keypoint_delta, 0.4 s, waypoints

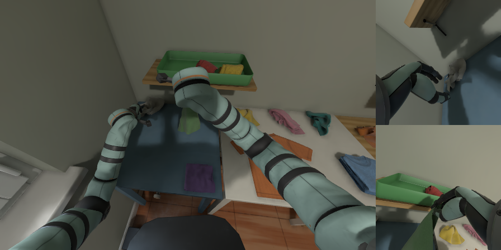R 18 244 405, -20 79 58, 55 -40 73, 0, tips 14 39 102, 20 45 105, 4 44 103. L -239 452 451, -7 93 37, 17 38 -91, 35, tips 13 -16 105, 18 -63 105, 3 -63 105. Base. Head -3 41. Camera 1354, 1 76 65, 100 -1 0

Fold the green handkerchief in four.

R491510494517483528524483520t501512494i497488494m500497499 L500500500499498504501502496t500500500i500500500m500500500 B500500500
